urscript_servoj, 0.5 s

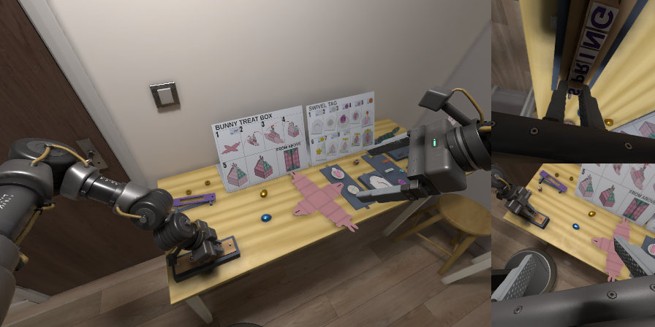R joints -21 127 38 143 -32 9 -68, 407 -214 445, 36 50 -79, 90 -42 15, 110. L joints 78 34 -123 123 -27 -35 92, 395 115 69, 21 -43 -88, 90 44 0, 18. Torso joints 824. Base. Camera 131 6 723, 71 5 -70, 7 -100 0
servoj([-0.3580, 2.2231, 0.6579, 2.4963, -0.5523, 0.1640, -1.1854]) # right
rq_move(0) # right
servoj([1.3634, 0.5974, -2.1528, 2.1513, -0.4692, -0.6125, 1.6120]) # left
rq_move(213) # left
set_torso([0.824])
set_base([0.000, 0.000, 0.0000])

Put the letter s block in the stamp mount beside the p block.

servoj([-0.3570, 2.2227, 0.6579, 2.4961, -0.5527, 0.1648, -1.1854]) # right
servoj([1.3435, 0.5946, -2.1640, 2.1303, -0.4390, -0.6137, 1.5811]) # left
rq_move(221) # left
set_base([0.000, 0.000, -0.0002])
